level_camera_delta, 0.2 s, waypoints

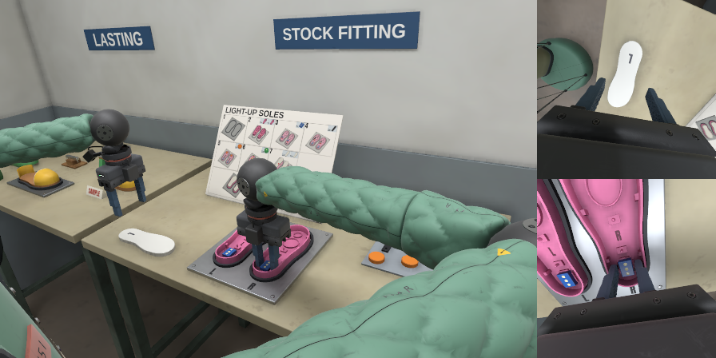R -48 542 721, 0 100 0, 84 0 -55, 29. L -401 460 898, 0 100 0, 50 0 87, 71. Base. Camera 574, -3 42 91, 100 8 0

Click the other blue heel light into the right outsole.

R500500500500500500506 L500500500 B500500500
